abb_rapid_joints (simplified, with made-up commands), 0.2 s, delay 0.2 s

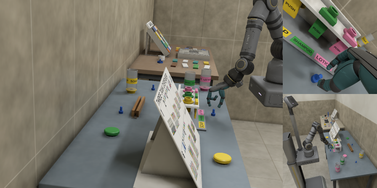R joints -17 29 23 132 -99 38 142, 391 170 53, 0 0 -100, 96 -26 0, 17, tips 13 19 105, 13 60 106, 5 36 62. Torso joints 579. Base. Camera 683 1686 539, 3 -96 -29, -100 -5 6
MoveAbsJ [-16.8,28.7,22.7,132.3,-99.0,38.5,141.7], v10, fine, tool0;
g_MoveTo 16.7;
Set_thumb [13.1,18.6,104.7];
Set_index [12.8,59.6,105.6];
Set_middle [5.5,36.4,62.2];
Set_torso [578.9];
Set_base [0.0,0.0,0.0];

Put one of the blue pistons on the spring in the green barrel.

MoveAbsJ [-17.5,31.7,22.1,131.6,-102.2,39.3,145.0], v60, fine, tool0;
g_MoveTo 8.0;
Set_thumb [13.1,24.6,104.7];
Set_index [12.8,53.3,105.6];
Set_middle [5.4,36.4,62.4];
